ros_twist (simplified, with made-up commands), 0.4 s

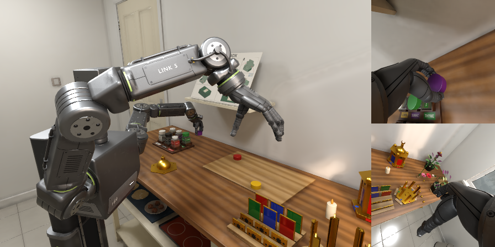R 568 -108 1299, 0 0 -100, 100 0 0, 81, tips 13 -10 103, 18 89 104, 3 90 105, -11 90 102, -24 88 86. L 213 789 980, -1 -1 -100, -22 -98 1, 41, tips 13 -12 105, 20 -65 105, 5 -65 105, -9 -36 47, -18 -35 42. Base. Camera 570 -663 1491, -28 92 -29, 96 28 -5

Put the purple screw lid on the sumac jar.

right_twist: {linear: {x: 0.008, y: -0.008, z: -0.004}, angular: {x: 0.01, y: 0.01, z: 0.00}}
right_gripper: {position: 0.081}
right_thumb: {thumb_x: 0.000, thumb_y: 0.000, thumb_z: 0.000}
right_index: {index_x: 0.000, index_y: 0.000, index_z: 0.000}
right_middle: {middle_x: 0.000, middle_y: 0.000, middle_z: 0.000}
right_ring: {ring_x: 0.000, ring_y: 0.000, ring_z: 0.000}
right_little: {little_x: 0.000, little_y: 0.000, little_z: 0.000}
left_twist: {linear: {x: 0.005, y: -0.006, z: 0.004}, angular: {x: 0.01, y: 0.01, z: 0.00}}
left_gripper: {position: 0.026}
left_thumb: {thumb_x: 0.000, thumb_y: 0.000, thumb_z: 0.000}
left_index: {index_x: 0.000, index_y: 0.000, index_z: 0.000}
left_middle: {middle_x: 0.000, middle_y: 0.000, middle_z: 0.000}
left_ring: {ring_x: 0.000, ring_y: 0.000, ring_z: 0.000}
left_little: {little_x: 0.000, little_y: 0.000, little_z: 0.000}
cmd_vel: {linear: {x: -0.053, y: 0.039}, angular: {z: 0.037}}
